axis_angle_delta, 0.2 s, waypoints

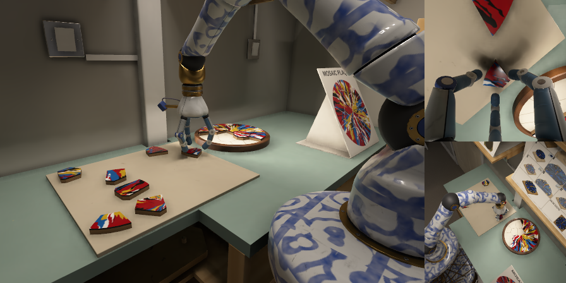R 584 -30 42, 0 0 -100, 19 -98 0, 54, tips 0 -35 147, 30 18 147, -30 18 147. Base. Camera 29 421 294, 68 -66 -32, -69 -72 1

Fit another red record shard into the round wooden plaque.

position: 0.0 -0.2 -0.9; rotation: 0.41 -0.40 -0.82 0.1; gripper: 5.4; thumb: 0.0 0.0 0.0; index: 0.1 0.0 0.0; middle: -0.1 0.0 0.0
base: 0.0 0.0 0.0
